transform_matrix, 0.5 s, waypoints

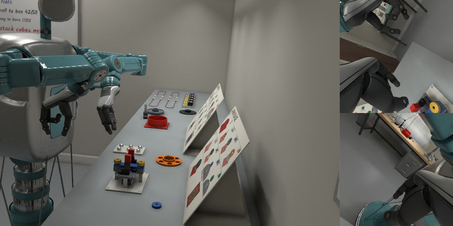R 250 -300 216, 0 0 -100, -100 2 0, 19, tips 15 23 124, 16 71 126, 6 43 74. L 380 -168 198, 31 -2 -95, 1 100 -2, 16, tips 16 -25 124, 15 -68 125, 6 -44 74. Base. Camera 669 -1210 533, -9 97 -24, 99 11 7
right matrix: -0.016 -1.000 -0.002 0.250 -1.000 0.016 0.001 -0.300 -0.001 0.002 -1.000 0.216; gripper: 0.019; thumb: 0.015 0.023 0.124; index: 0.016 0.071 0.126; middle: 0.006 0.043 0.074
left matrix: -0.951 0.011 0.308 0.380 0.006 1.000 -0.019 -0.168 -0.309 -0.016 -0.951 0.198; gripper: 0.016; thumb: 0.016 -0.025 0.124; index: 0.015 -0.068 0.125; middle: 0.006 -0.044 0.074
base: 0.000 0.000 0.000

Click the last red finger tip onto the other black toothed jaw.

right matrix: -0.016 -1.000 -0.002 0.250 -1.000 0.016 0.000 -0.300 0.000 0.002 -1.000 0.216; index: 0.015 0.071 0.126; middle: 0.006 0.044 0.073
left matrix: -0.952 0.012 0.304 0.377 0.007 1.000 -0.017 -0.168 -0.305 -0.014 -0.952 0.200; gripper: 0.015; index: 0.015 -0.068 0.126; middle: 0.006 -0.044 0.075
